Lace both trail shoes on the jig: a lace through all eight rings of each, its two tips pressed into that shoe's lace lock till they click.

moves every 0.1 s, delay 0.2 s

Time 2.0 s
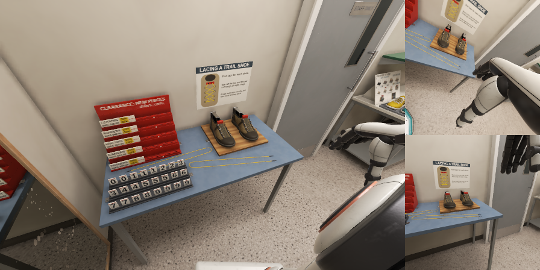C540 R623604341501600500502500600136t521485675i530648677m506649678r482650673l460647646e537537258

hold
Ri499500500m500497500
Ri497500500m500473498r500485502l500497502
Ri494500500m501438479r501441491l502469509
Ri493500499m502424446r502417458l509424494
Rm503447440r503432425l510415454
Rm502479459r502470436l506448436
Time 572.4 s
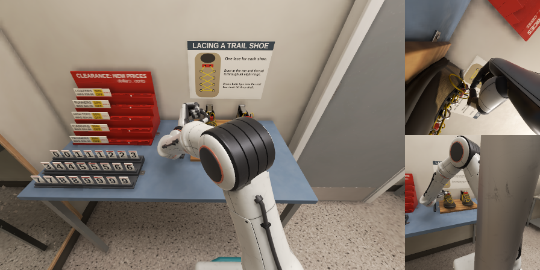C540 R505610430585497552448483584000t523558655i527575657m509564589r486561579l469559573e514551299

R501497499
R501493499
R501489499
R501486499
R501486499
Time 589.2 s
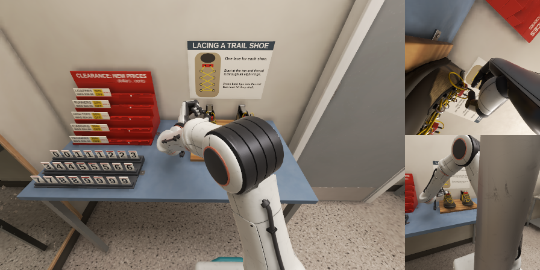C540 R505609430585501553447490585004t524548655i525585657m509562601r486558590l469557580e516549297

R497499496m500500503r500499502l501500502
R488500491i500499499m500500502l501500502
R482497485l500500502
R481492480m500500501l500499502
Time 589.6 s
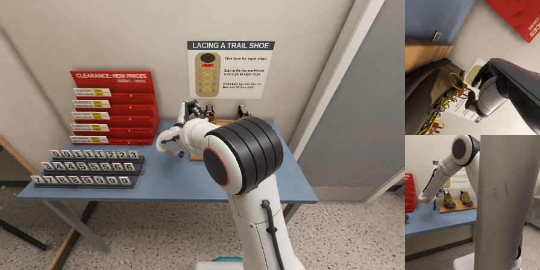C540 R503610429585501553447490584003t524549655i525586657m509562605r486557594l469556583e515549296

R482487475
R482483472l501499501
R484483474
R489486479
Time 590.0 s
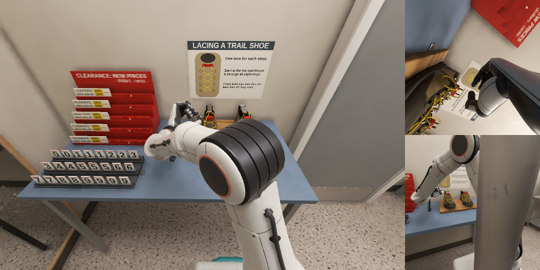C540 R494605419584501553447490584003t524549655i525585656m509561605r486557594l469555585e514547290

R494491487
R498496494
hold
hold
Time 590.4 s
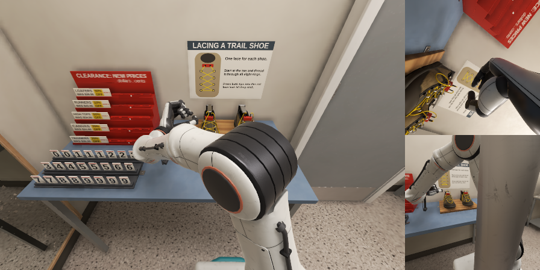C540 R490601412585501553447490584003t524549655i525585656m509561605r486557594l470555585e515545286

R509497492497503511500t500497500i500503500
R518495483493506522500t500491500i499508500
R526493475490508532500t499486500i498513500
R530495473488510537500t499486501i498513500
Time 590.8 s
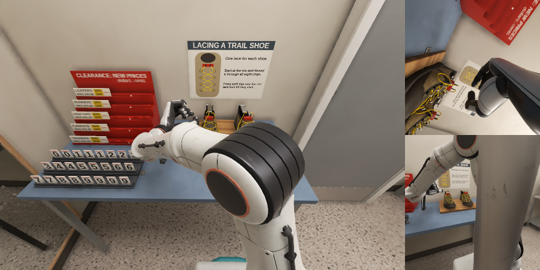C540 R494601409586517549453486587008t524545655i525589656m509561606r486557594l470555585e519543282

R529494473488510538500i499508500
R529495474488509537500t500496500
R528496476489508534500t500499499
R527497478489508532500
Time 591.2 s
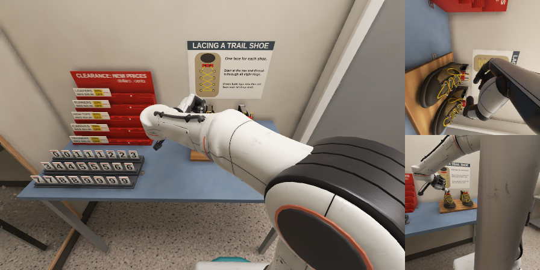C540 R506602397567567530474483595028t523532656i523601657m509562606r486557594l470555585e535537266

R526497479490508530500
R526498480490508529500
R525499480491507528500
R523499482492507526500
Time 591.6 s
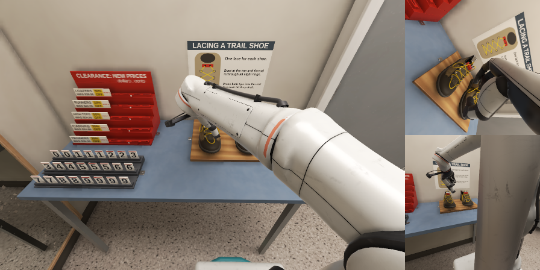C540 R516603387533594512491490599028t523531655i523601657m509562606r486557594l470555585e543537252

R520499484493506522500
R513500490495504515500
R506500496497502507500
R501500499
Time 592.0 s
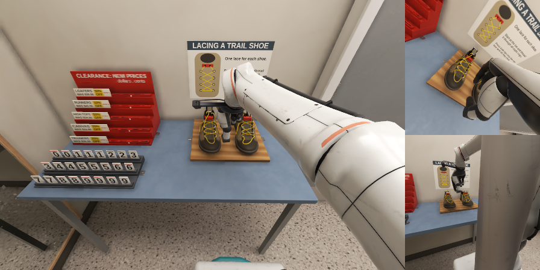C540 R523604380501600501501499600028t523531655i523601657m509562606r486557594l470555585e542538244

hold
hold
hold
hold
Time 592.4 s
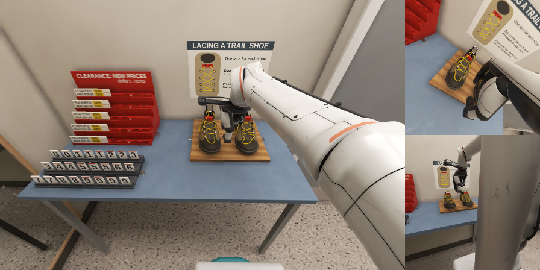C540 R523604379500600500501500600028t523531655i523601657m509562606r486557594l470555585e542538244

R500500499
hold
hold
hold
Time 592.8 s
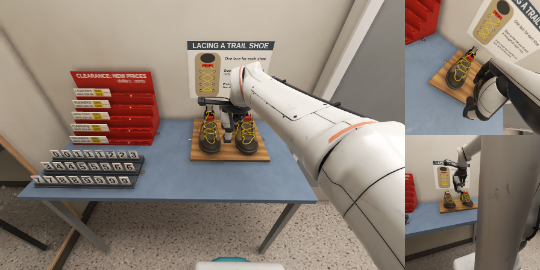C540 R523604379500600500501500600028t523531655i523601657m509562606r486557594l470555585e542538244

hold
hold
hold
